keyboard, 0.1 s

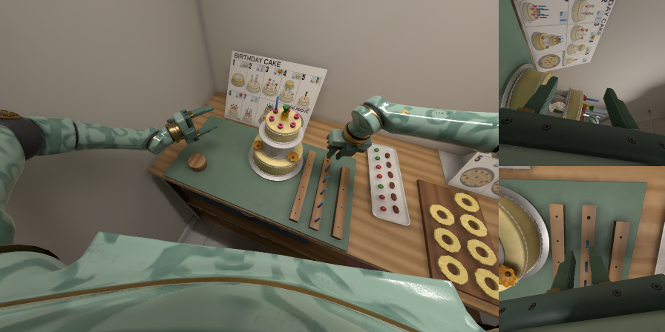R 305 486 355, 1 99 14, 99 1 -14, 22. L -138 420 478, 85 -1 53, -1 -100 0, 72. Base. Camera 615, 0 84 54, 100 0 0

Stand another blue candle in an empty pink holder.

R> d2 f6 s1
